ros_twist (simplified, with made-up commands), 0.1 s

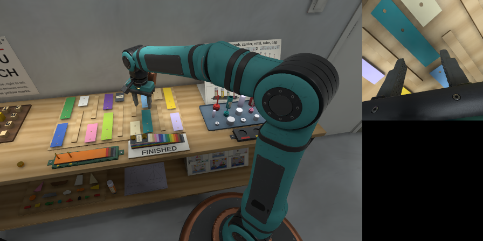R 604 314 869, -1 1 -100, 54 84 0, 54. Camera -89 344 1448, 67 -21 -71, -27 -96 2

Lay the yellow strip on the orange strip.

twist: {linear: {x: 0.116, y: -0.226, z: -0.043}, angular: {x: 0.01, y: 0.00, z: 0.77}}
gripper: {position: 0.054}
